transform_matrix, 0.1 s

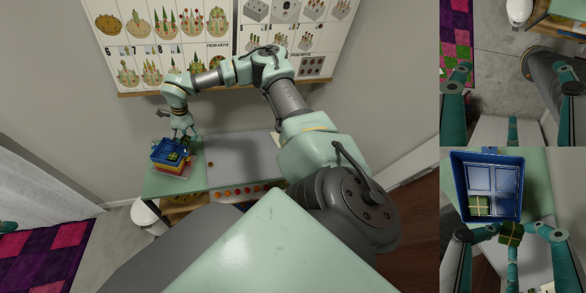R 543 -226 175, 12 -2 -99, 15 -99 4, 45, tips 0 -30 146, 27 15 146, -27 15 146. L 369 288 336, 0 0 -100, 19 -98 0, 142, tips 0 82 147, 71 -41 147, -71 -41 147. Base. Head -39 48. Camera 87 -49 633, 52 -42 -75, -63 -78 0
right matrix: 0.981 0.154 0.121 0.543 0.158 -0.987 -0.021 -0.226 0.116 0.040 -0.992 0.175; gripper: 0.045; thumb: 0.000 -0.030 0.146; index: 0.027 0.015 0.146; middle: -0.027 0.015 0.146
left matrix: 0.982 0.188 -0.002 0.369 0.188 -0.982 -0.002 0.288 -0.002 0.002 -1.000 0.336; gripper: 0.142; thumb: 0.000 0.082 0.147; index: 0.071 -0.041 0.147; middle: -0.071 -0.041 0.147
base: 0.000 0.000 0.000
head: -0.684 0.837

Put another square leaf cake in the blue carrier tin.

right matrix: 0.949 0.281 0.142 0.589 0.286 -0.958 -0.021 -0.181 0.130 0.060 -0.990 0.175; gripper: 0.030; thumb: 0.000 -0.023 0.144; index: 0.016 0.009 0.143; middle: -0.017 0.011 0.143
left matrix: 0.982 0.188 -0.002 0.369 0.188 -0.982 -0.003 0.288 -0.003 0.003 -1.000 0.336
